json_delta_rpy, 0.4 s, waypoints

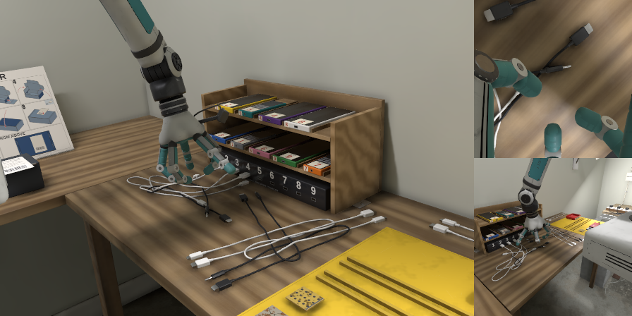R 531 92 74, 9 -26 -96, -100 -1 -9, 44, tips 0 -30 133, 112 -36 130, 18 24 133, -18 24 133, -112 -36 129. Base. Camera 159 -779 459, 45 82 -34, 86 -50 -7

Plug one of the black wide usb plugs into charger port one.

{"arm": {"position": {"x": 14.1, "y": -50.5, "z": 0.0}, "rotation": {"roll": 0.2, "pitch": -0.2, "yaw": -18.6}, "thumb": {"thumb_x": 0.0, "thumb_y": -0.5, "thumb_z": -0.3}, "index": {"index_x": 1.4, "index_y": -0.2, "index_z": -1.4}, "middle": {"middle_x": -0.3, "middle_y": -0.6, "middle_z": -0.4}, "ring": {"ring_x": 0.6, "ring_y": -0.4, "ring_z": -0.1}, "little": {"little_x": 0.1, "little_y": 0.4, "little_z": 0.7}}, "base": {"forward": 0.2, "left": 0.0, "turn_left": 0.0}}
